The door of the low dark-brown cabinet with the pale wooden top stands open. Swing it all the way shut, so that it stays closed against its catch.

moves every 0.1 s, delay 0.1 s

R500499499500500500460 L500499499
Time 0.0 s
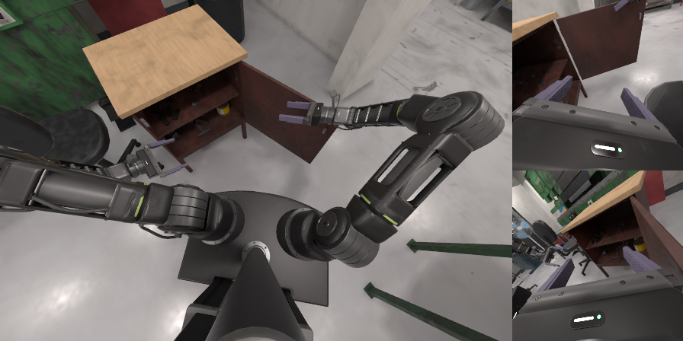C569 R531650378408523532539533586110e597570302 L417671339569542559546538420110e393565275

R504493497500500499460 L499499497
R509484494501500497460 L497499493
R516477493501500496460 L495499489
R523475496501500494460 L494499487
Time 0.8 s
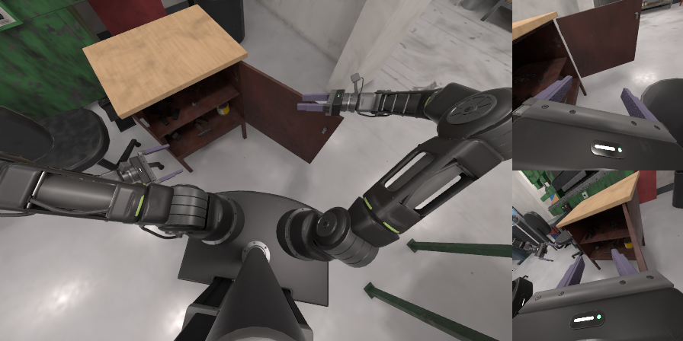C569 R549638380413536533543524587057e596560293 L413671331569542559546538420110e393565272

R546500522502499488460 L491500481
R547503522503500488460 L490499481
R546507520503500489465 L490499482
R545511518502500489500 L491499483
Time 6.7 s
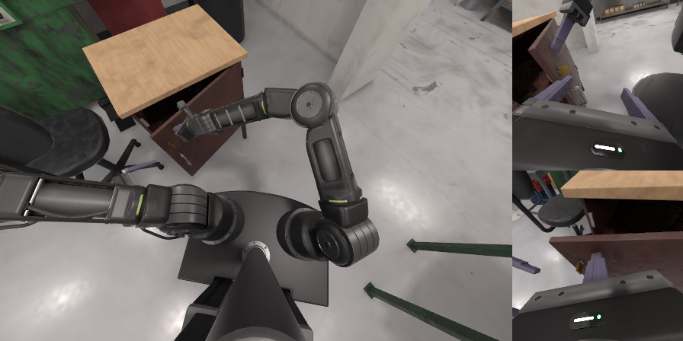C569 R411661363427560532540501591000e533581320 L403671313569542559546538420110e392567267

R474499530502510502500
R477498528502508502500
R481498526502507502500
R484498524502506502500
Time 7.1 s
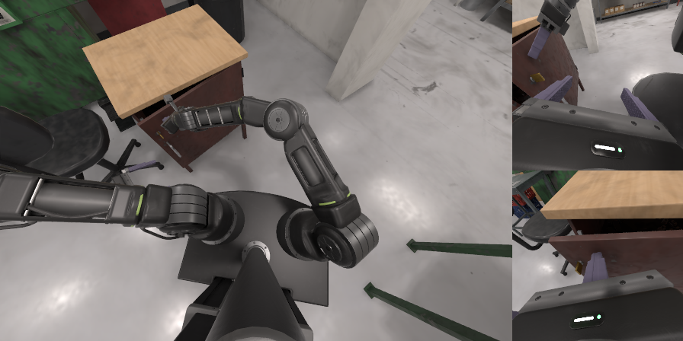C569 R397661376431558544554501584000e516591316 L403671313569542559546538420110e393567267

R487498521
R490497518501503501500
R493498514
R495499510501501500500
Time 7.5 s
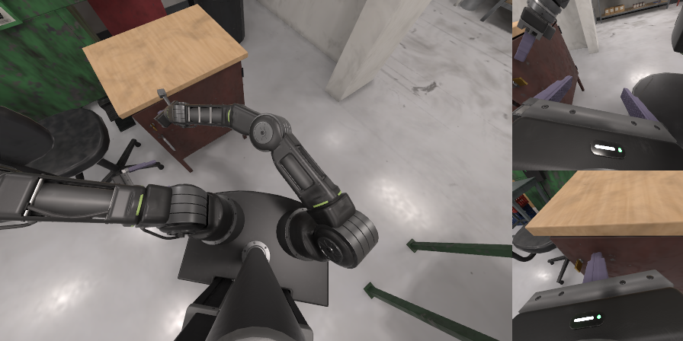C569 R392661384433556548558501581000e511599314 L403671313569542559546538420110e393567267

R498499506501501500500
hold
hold
R506494493500500500540
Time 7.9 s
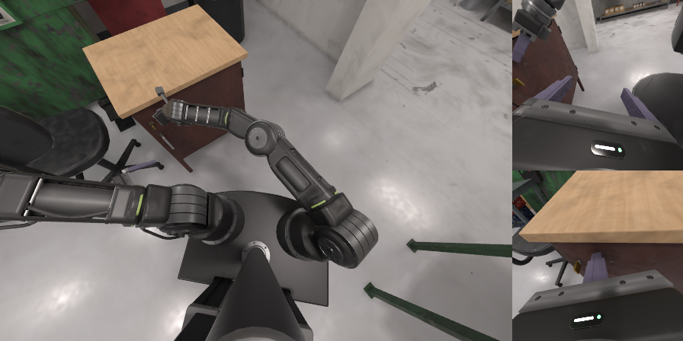C569 R390661386433556549559500581000e508603313 L403671313569542559546538420110e392567267

R514491485500500500540
R522489479500500500540
R527489475500500500540
R529488473500500500540
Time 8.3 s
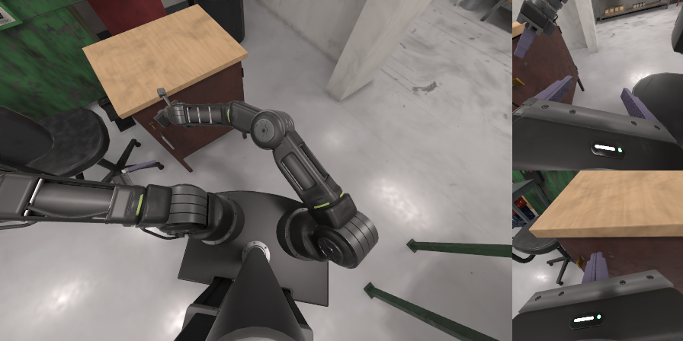C569 R395658381433556549559500581005e514591314 L403671313569541559546538420110e393567267

R529488472500500500540
R526488473500500500540
R523489477499500500540
R517491483499500500540
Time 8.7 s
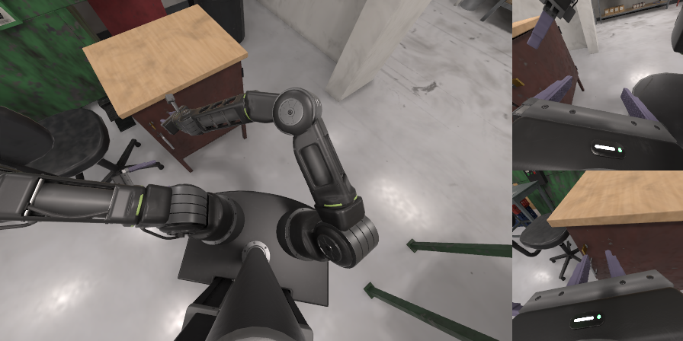C569 R408652368433555549559500581045e529576316 L403671313569541559546538420110e392567267

R511494488500500500540
R506497494500500500540
R502499498500500500540
R501499499500500500533
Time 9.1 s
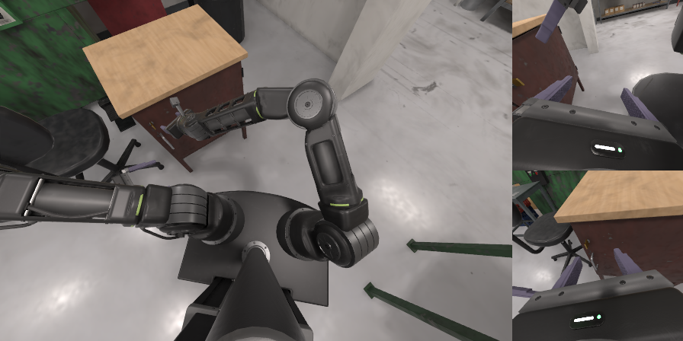C569 R412650364433556549559500581077e532574316 L403671313569541559546538420110e392567267

hold
hold
R501499500
hold
